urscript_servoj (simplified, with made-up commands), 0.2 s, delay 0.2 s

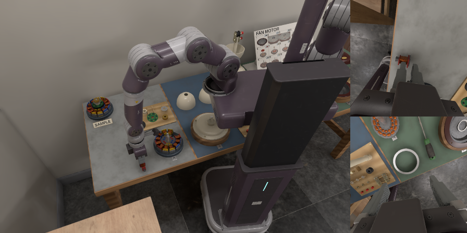R joints 40 -5 43 125 0 17 -40, 232 -333 248, 0 0 -100, 0 -100 0, 94. L joints 109 50 33 88 0 10 -3, -62 532 62, 0 0 -100, 96 29 0, 15. Torso joints 816. Base. Camera -665 403 967, 68 -3 -73, -8 -100 -3
right: servoj([0.6977, -0.0829, 0.7448, 2.1778, 0.0002, 0.3035, -0.6979])
right: rq_move(0)
left: servoj([1.9108, 0.8663, 0.5693, 1.5350, 0.0016, 0.1686, -0.0460])
left: rq_move(215)
set_torso([0.816])
set_base([0.000, 0.000, 0.0000])

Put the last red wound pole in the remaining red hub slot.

left: servoj([1.9142, 0.9209, 0.5728, 1.4945, 0.0013, 0.1499, -0.0492])
set_base([0.000, 0.000, -0.0005])
